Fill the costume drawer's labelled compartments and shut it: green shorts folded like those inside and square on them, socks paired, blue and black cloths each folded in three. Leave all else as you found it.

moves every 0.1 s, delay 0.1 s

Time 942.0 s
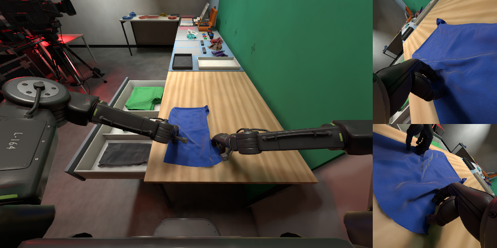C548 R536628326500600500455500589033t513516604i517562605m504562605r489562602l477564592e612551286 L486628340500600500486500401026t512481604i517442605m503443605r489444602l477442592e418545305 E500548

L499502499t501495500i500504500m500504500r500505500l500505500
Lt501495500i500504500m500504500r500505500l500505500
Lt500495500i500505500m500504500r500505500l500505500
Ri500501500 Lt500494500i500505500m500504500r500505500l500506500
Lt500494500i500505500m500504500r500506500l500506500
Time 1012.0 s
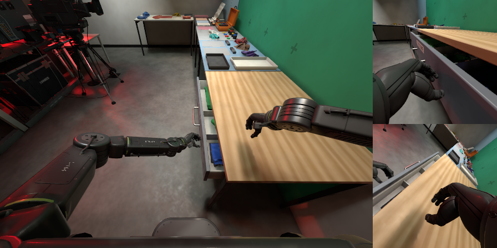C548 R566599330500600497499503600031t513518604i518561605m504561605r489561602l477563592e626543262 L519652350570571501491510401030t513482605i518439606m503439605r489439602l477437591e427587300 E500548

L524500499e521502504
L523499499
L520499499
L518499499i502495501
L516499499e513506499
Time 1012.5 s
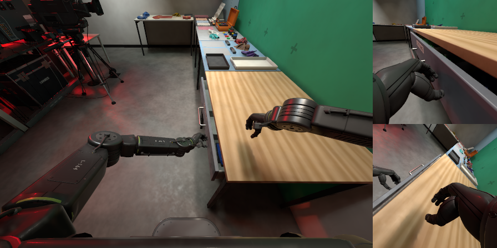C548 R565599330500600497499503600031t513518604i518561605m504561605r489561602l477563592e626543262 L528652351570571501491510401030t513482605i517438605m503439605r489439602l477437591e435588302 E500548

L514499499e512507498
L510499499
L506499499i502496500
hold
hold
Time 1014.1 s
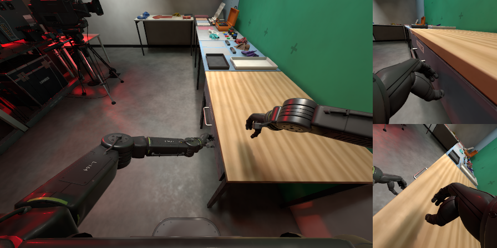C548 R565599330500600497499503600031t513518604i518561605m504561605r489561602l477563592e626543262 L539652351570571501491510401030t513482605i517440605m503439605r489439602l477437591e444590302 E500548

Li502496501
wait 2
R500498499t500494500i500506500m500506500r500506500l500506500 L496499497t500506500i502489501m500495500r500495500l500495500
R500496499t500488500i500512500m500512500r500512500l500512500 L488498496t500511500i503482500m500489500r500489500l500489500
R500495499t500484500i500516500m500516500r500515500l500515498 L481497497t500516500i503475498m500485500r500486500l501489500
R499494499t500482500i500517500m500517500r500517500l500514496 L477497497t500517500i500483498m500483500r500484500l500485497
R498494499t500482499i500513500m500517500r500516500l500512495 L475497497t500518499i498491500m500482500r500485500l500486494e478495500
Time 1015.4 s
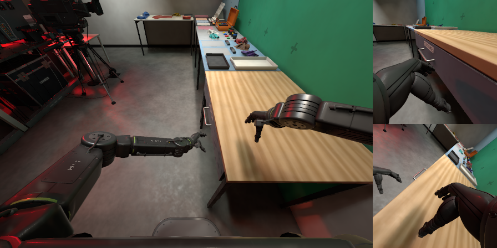C548 R565596330500600497499503600081t513489603i518588605m503589605r489590603l477587586e625543261 L525649348569572501491510401080t512510603i518411604m503411605r489410602l477412586e429587301 E500548

R499495499 L478485492499500505500l500499499
R499495499 L478485493500500506500e483474504
R499495499 L478485493500500506500l500498499e485474504
R499495499 L479486492500501506500e486475503
R499495499 L478486492500501505500e485476501
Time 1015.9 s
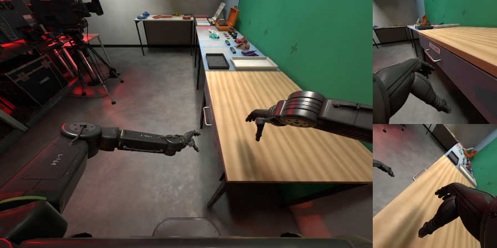C548 R565594330500600497499503600081t513489603i518589604m503589605r489590603l477587586e625542261 L515642345562578501490509401080t512510603i518410604m503411605r489410602l477414587e421576303 E500548

R499495499 L478485493500500505500e486476500
R499495499 L479482492500500506500e487474500
R499494499 L480480491499499508500
R499494499 L482478491499499508500
R500494499 L482477491499499509500
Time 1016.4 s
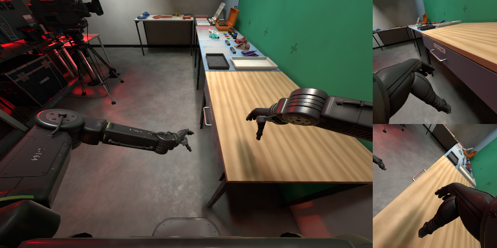C548 R565592330500600497499503600081t513489603i518589604m503589605r489590603l477587586e626542261 L505635342555584501490508401080t512511603i518410604m503411605r489410602l477412586e415565303 E500548

R500494499 L482477491499500509500
R500494499 L481477491499500509500
R499494499 L481477491499499508500e495465497
R499494499 L482477491499499508500e496466496
R499494499 L482477491500499508500
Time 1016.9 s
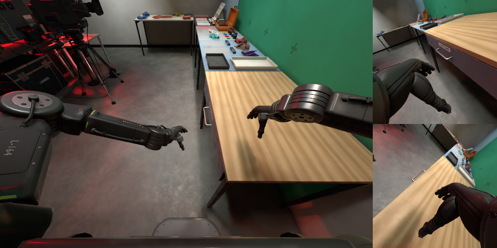C548 R566590330500600497499503600081t513489603i518589604m503589605r489590603l477587586e625541260 L497625338543590500490505401080t512511603i518410604m503411605r489410602l477412586e411550302 E500548

R499494498 L483479492500499508500e493476493
R499495499 L488485494500500506500e493485494
hold
hold
hold
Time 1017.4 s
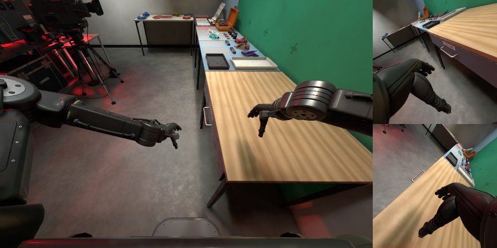C548 R565588330500600497499503600081t513489603i518589604m503589605r489590603l477587586e625541260 L490618335534594501491504400080t512511603i518410604m503411605r489410602l477412586e408541299 E500548

hold
hold
L499499499
hold
hold
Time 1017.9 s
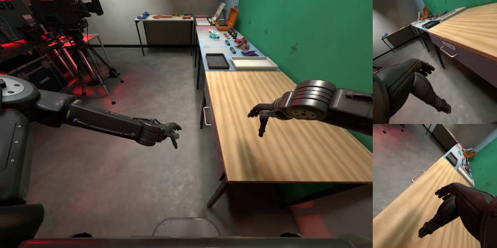C548 R565588330500600497499503600081t513489603i518589604m503589605r489590603l477587586e625541260 L490618335534594501491504401080t512511603i518410604m503411605r489410602l477412586e408541299 E500548

hold
hold
hold
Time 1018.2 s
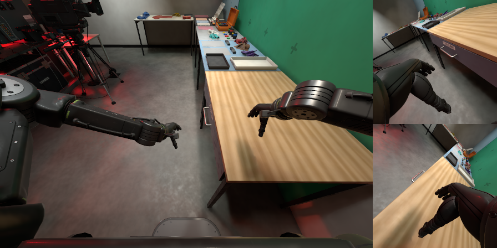C548 R565588330500600497499503600081t513489603i518589604m503589605r489590603l477587586e625541260 L490618335534594501491504400080t512511603i518410604m503411605r489410602l477412586e408541299 E500548

hold
hold
hold
hold
hold
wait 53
done
